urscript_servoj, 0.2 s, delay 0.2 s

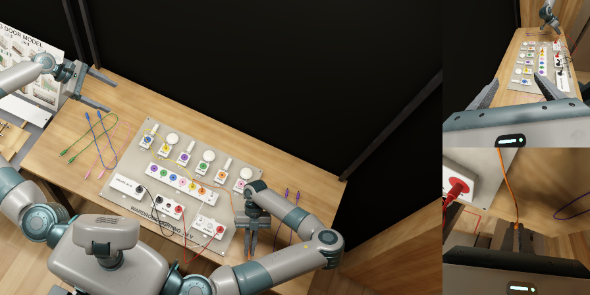R joints 89 49 -119 114 104 -97 38, 356 -353 55, -62 -30 -73, 44 -90 0, 12. L joints 113 76 -117 99 144 -55 -69, 591 354 277, 25 -77 -59, -95 -31 0, 99. Torso joints 761. Base. Camera -93 -246 1751, 42 9 -90, 42 -90 11
servoj([1.5525, 0.8485, -2.0797, 1.9911, 1.8156, -1.6881, 0.6578]) # right
rq_move(232) # right
servoj([1.9654, 1.3235, -2.0419, 1.7337, 2.5109, -0.9542, -1.2104]) # left
rq_move(57) # left
set_torso([0.761])
set_base([0.000, 0.000, 0.0000])

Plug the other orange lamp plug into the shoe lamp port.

servoj([1.7465, 0.9096, -1.9096, 2.1439, 1.7989, -1.6560, 0.6639]) # right
rq_move(254) # right
set_base([0.000, 0.000, -0.0001])
